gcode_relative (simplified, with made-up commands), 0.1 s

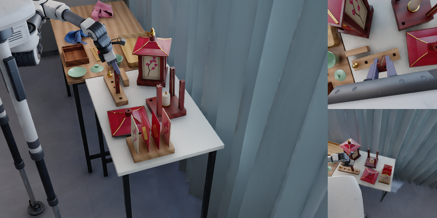R 602 -120 161, 29 -15 -94, -45 -89 0, 19. Camera -260 -1274 1090, 55 54 -63, 71 -71 1

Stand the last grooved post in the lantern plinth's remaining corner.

G91 G1 X0.0 Y0.0 Z1.5 A0.0 B0.0 C0.0 S0.0
